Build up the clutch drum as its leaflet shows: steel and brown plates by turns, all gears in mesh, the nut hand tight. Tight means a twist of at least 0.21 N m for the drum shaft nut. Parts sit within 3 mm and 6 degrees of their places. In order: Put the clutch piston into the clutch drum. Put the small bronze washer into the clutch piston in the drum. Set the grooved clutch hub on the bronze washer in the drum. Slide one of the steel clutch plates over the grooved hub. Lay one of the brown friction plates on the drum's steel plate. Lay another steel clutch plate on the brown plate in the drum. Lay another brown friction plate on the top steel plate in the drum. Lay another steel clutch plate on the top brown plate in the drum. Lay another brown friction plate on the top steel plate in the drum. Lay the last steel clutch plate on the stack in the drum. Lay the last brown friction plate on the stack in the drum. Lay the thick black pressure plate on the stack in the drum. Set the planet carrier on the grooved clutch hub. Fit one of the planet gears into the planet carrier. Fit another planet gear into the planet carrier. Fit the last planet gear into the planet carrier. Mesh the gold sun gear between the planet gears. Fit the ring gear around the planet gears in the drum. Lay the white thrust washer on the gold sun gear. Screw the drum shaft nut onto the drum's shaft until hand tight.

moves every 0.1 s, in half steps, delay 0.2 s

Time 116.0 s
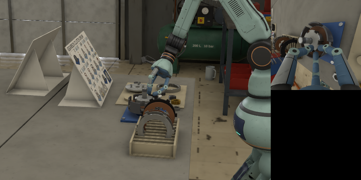C516 R519631701458572444543570557014t500485647i513507646m487507647e581511712

R491426435526484489500
R494460396528482488500
R493482376526482489500
R495490372524482490500
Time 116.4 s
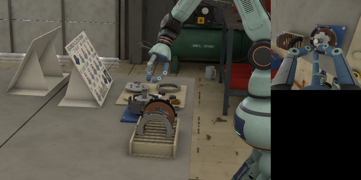C516 R519615694467582453542558570014t500485647i513507646m487507647e594501701

R498494373523482488500
R497496371523484488500
R497498371523484491500
R498498368523484491500
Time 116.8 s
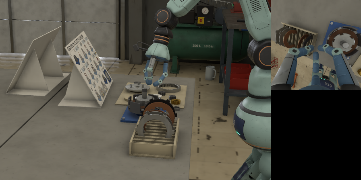C516 R519613668480592466535539585014t500485647i513507646m487507647e597500691

R498498373522484489500
R499498374523484488500
R500500379522484489500
R499504386520486490500
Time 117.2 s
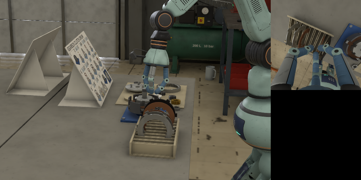C516 R519613640491598482526520594014t500485647i513507646m487507647e591503681

R500512407515488493500
R500520430510492497500
R499522456505496497500
R499522475
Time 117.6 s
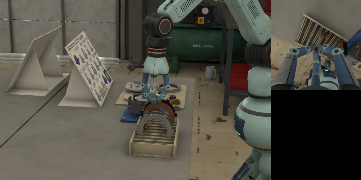C516 R519614617499600498517503599014t500485647i513507646m487507647e582512665

R501514490
R501504497
hold
hold
